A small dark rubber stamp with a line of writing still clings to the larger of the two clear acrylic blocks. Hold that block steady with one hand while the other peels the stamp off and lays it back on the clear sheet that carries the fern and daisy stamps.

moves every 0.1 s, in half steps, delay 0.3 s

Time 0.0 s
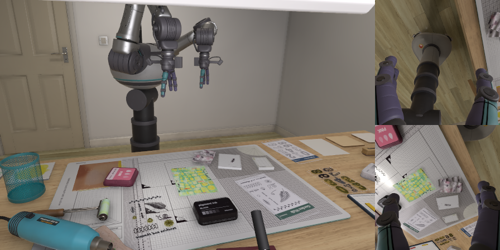C518 R486533431500600500524500597083t500450596i508549597m492549597e462456468 L516537488500600500476500403083t500550596i508451597m492451597e519485542

hold
R502502500500504500500t500504500i500496500m500496500 L500500498498502498500t500496500i500504500m500504500
R508504500500508500500t500507500i500493500m500493500 L502502494498506498500t500493500i500507500m500507500
R516506499500514500500t500510500i500490500m500490500 L505506490496510496500t500490500i500510500m500510500
R522510499500522500500t500511500i500489500m500489500 L505510484492512492500t500489500i500511500m500511500
R528514498500528500500t500509500i500489500m500489500 L507512480489516491500t500490500i500511500m500511500
R532516498500532500500t500507500i500489500m500489500 L509514475487522491500t500492500i500511500m500511500
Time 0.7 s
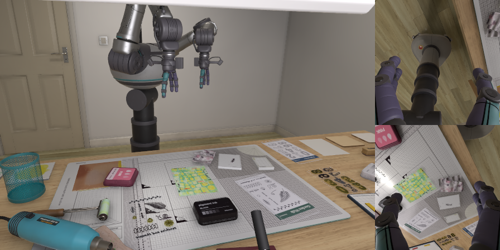C518 R488534431500600500530500596074t500457596i508542597m492542597e464456467 L516537486501600498472499404075t500544596i508457597m492457597e519486542

R536518498500536500500t500506500i500489500m500489500 L510514471487524489500t500494500i500511500m500511500
R536518498500536500500t500505500i500489500m500489500 L510516469485524487500t500495500i500511500m500511500
R536518496500536500500t500506500i500489500m500489500 L510516469485524487500t500495500i500512500m500512500
R536518496500536500500t500507500i500488500m500488500 L510516471485524487500t500493500i500512500m500512500
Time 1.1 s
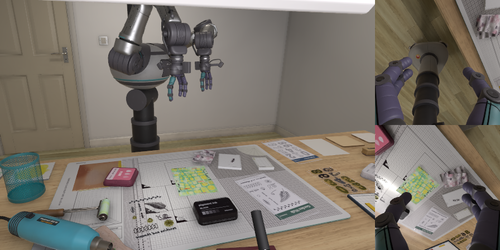C518 R494537430500600500551500586052t500466597i508530597m492530597e472459467 L518540481508599489458493410052t500533596i508470597m492470597e520488540

R536518498500536498500t500508500i500489500m500489500e538524506 L510516471485526489500t500492500i500512500m500512500
R536516498500536498500t500508499i500494499m500494499 L510516471485526489500t500492500i500506500m500506500
R536516498500536500500t500509499i500495499m500495499 L512516471485524487500t500491500i500505500m500505500
R536518498500536500500t500510500 L512516469485524487500t500490500
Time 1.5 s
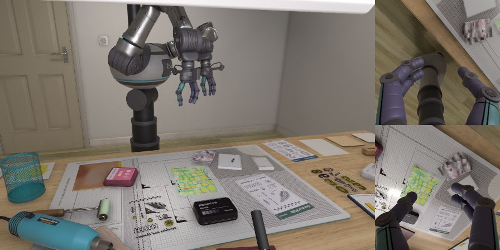C518 R502541430500600500572500569032t500473597i508517597m492517597e480464467 L521544474514596476441488420032t500527596i508483597m492483597e521491539

R536518498500536500500t500504499i500496499m500496499e524522493 L510518469485524487500t500496499i500504499m500504499
R536518496500536500500t500512496i500489497m500489497e521522491 L510516471485524487500t500487495i500511496m500511496
R536518496500536500500t500501500i500500501m500500501 L510516471485524489500t500497500i500501500m500501500
R536518498500536500500t500502500i500500501m500500501 L512516471485524489500t500496499i500502499m500502499
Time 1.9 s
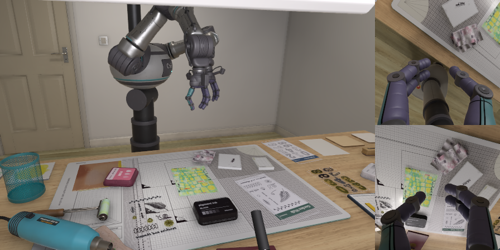C518 R510545429500600500588500548018t500483596i508513596m492513596e487469467 L523547468517591463427487434018t500517596i508488597m492488597e522495537

R536516498500536500500t500509497i500496498m500496498e519522491 L512518471485526487500t500492497i500504498m500504498
R534516496500536500500t500500501i500503500m500503500e517520489 L510516471485526487500t500501501i500497501m500497501
R536518496500536498500 L512516469485524487500
R536518498500536498500 L512518471485524489500
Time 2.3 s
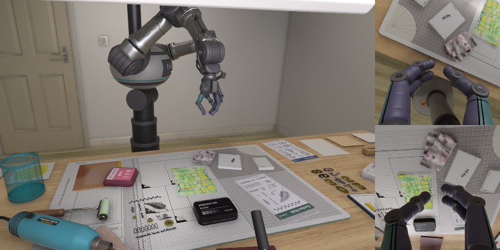C518 R518549428499600500597501522010t500488595i508509596m492509596e492475466 L526551461517585450414487450007t500511594i508492595m492492595e523500536

R536518498500536500500i500503501m500503501 L510518471487524489500t500502501i500497501m500497501
R536518498500536500500 L510516471485524487500
R536518498500536500500 L512516471485524487500
R534516498500534500500 L512514471487524489500
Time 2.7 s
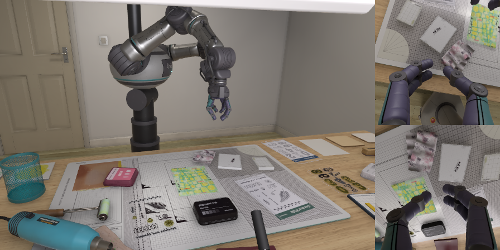C518 R526553428500600500600500496013t500487596i508512596m492512596e496481465 L528555455514578439406491468012t500512596i508489597m492489597e523505534

R530514498500532500500 L509512475489520491500
R526514496500528500500 L507510480490516493500
R520510497500520500500 L505508486492512494500
R514506499500514500500 L503506490494508494500
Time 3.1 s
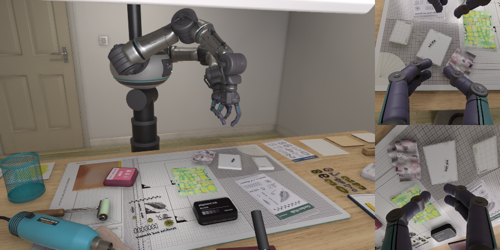C518 R533557427500600500596500471014t500487596i508512597m492512597e500488463 L530558448509571430401497485012t500512596i508489597m492489597e523512532

R508502500500508500500 L502504494498506496500
hold
R500500500 L500500500500500500500
hold
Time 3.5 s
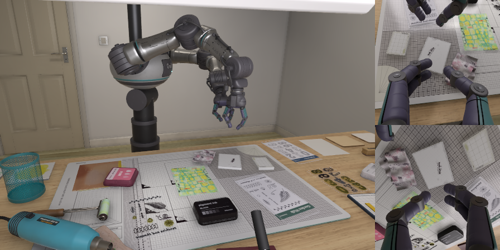C518 R536558427500600500591501460014t500487596i508512597m492512597e501491462 L531559446506567426400500492012t500512596i508489597m492489597e522515531

hold
hold
R500504500 L500504500
R500518500e500520504 L500516500e500518502
R500534500e500538504 L500534500e500536502
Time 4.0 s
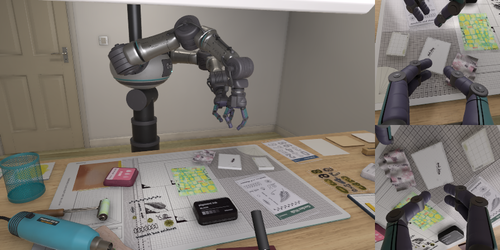C518 R537559427500600500591500460014t500487596i508512597m492512597e501492462 L531560446506567426400500492012t500512596i508489597m492489597e522515531

R500546500e500546502 L500546502e500546500
R500550500e502544500 L500550500e500546500
R498540500e500538500 L500540500e500540500
R498538500e498538502 L500538500e500538500
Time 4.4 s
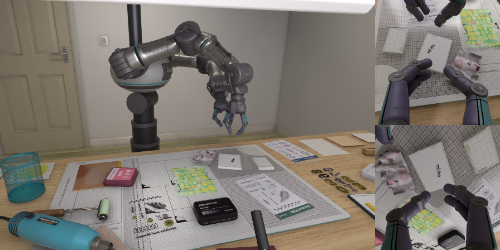C518 R537565427500600500591500460014t500487596i508512597m492512597e502498463 L531566446506567426400500492012t500512596i508489597m492489597e522522531

R500538500e498540502 L498538500e500540500
R500530500e498536502 L498530500e502536502
R500514500e498522502 L500514500
Re498506502
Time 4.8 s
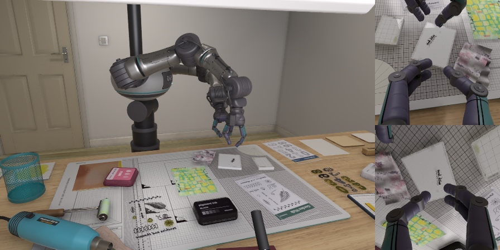C518 R536575427500600500591500460014t500487596i508512597m492512597e502507462 L531575446506567426400500492012t500512596i508489597m492489597e522531530

hold
hold
hold
R500506500 L499506488
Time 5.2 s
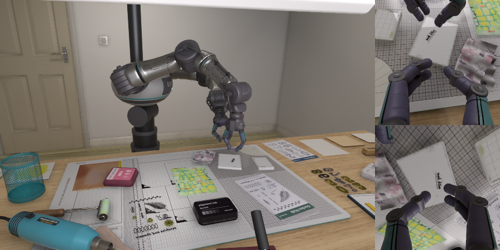C518 R537576427500600500591500460014t500487596i508512597m492512597e502510463 L531577446506567426400500492012t500512596i508489597m492489597e522534531

R500510500 L500512474
R500516498 L502516466
R498518498 L502516464
R500518498 L500518466
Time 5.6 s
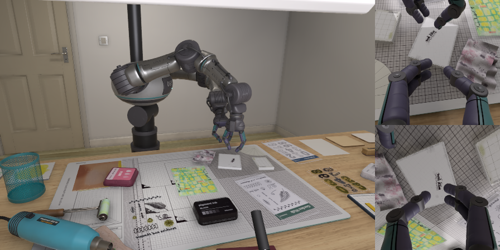C518 R537577427500600500591500460014t500487596i508512597m492512597e502510462 L532578443506567426400500492012t500512596i508489597m492489597e520535528

R500518496500500498500 L500518472
R500514498 L501518484
R500510498 L500518494
R500504500
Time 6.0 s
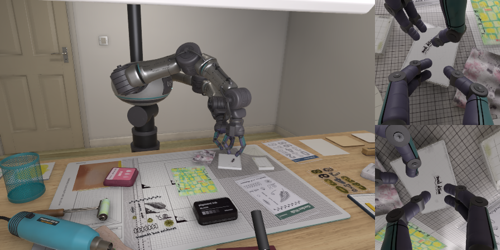C518 R537581426500600500591500460014t500487596i508512597m492512597e502512461 L532582436506567426400500492012t500512596i508489597m492489597e514541520

hold
hold
L500502500
hold
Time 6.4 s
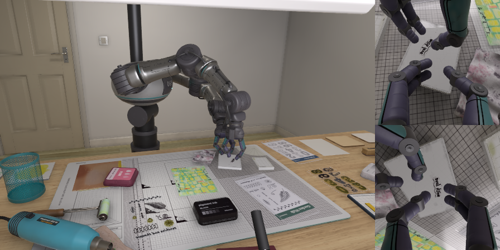C518 R537583426500600500591500460014t500487596i508512597m492512597e503513461 L532584435506567426400500492012t500512596i508489597m492489597e513543518

Lm500499500
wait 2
L500502500
hold
Lm500498501
hold
R500502500
R502508500 L498504500
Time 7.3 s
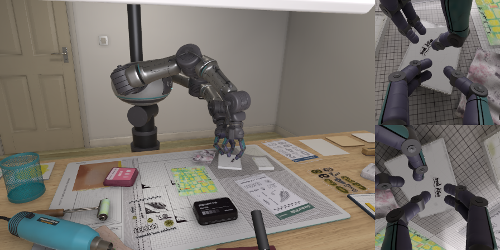C518 R537583426500600500591500460014t500487596i508512597m492512597e503513461 L532585435506567426400500492012t500512596i508489597m492489596e512543518

R502512500 Lm500498502
R500512500
R500510500 Lm500498502
R500508500 L500504500
R500506498
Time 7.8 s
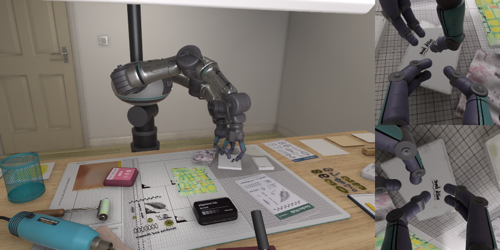C518 R537585426500600500591500460014t500487596i508512597m492512597e503515461 L532585435506567426400500492012t500512596i508489597m492489596e512543518

hold
Lm500497502
hold
L500504500
Rt500503500i500497500m500497500 Lm500496501
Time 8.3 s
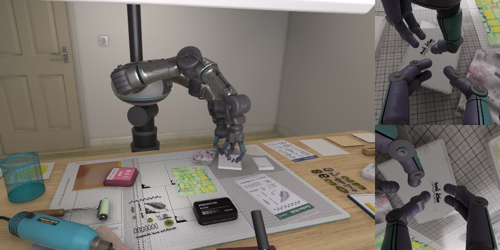C518 R537585426501600500591500460014t500487596i508512597m492512596e503515460 L532584435506567426400500492012t500512596i508489597m492489597e512543518

Rt500504500i500496500m500496500
hold
Rt500504500i500496500m500496500
Rt500504500i500496500m500496500
Rt500504500i500496500m500496500 Lm500496502
Rt500504500i500497500m500496500
Rt500501500i500499500m500499500
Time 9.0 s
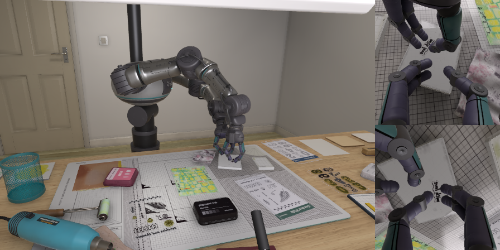C518 R537585426501600500591500460005t500491596i508508597m492507597e503515460 L532585435506567426400500492012t500512596i508489597m492489596e512543518

R500506500500500502500t500504498i500497498m500497498
Rt500507497i500494498m500495498
Lm500495502
hold
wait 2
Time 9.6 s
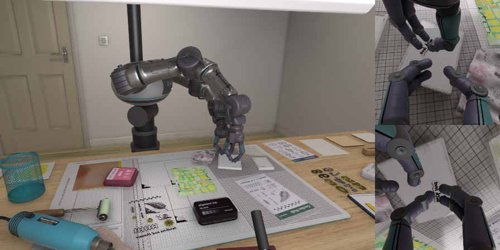C518 R537585426500600500592500460001t500493595i508506596m492506596e503515460 L532584435506567426400500492012t500512596i508489597m492489597e512543518

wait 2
R500504500 Lm500494502
R500502500
R500498500
R500496500
R500492500i500496498m500496498
R500488500t500505498i500495498 L500502500m500493502
R498484500m500496498
R500484500t500504499i500496499m500497499
